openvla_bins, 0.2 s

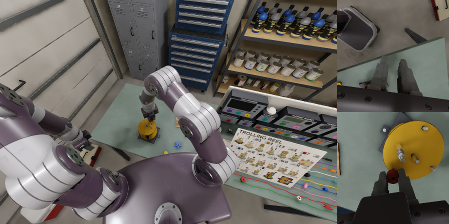R -113 44 850, -1 53 85, -90 36 -23, 23. L -411 178 664, -1 54 84, -67 -62 40, 22. Base. Camera 895, 0 -54 -84

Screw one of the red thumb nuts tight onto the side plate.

128 131 134 128 128 128 0 128 128 128 128 128 128 59 128 128 128
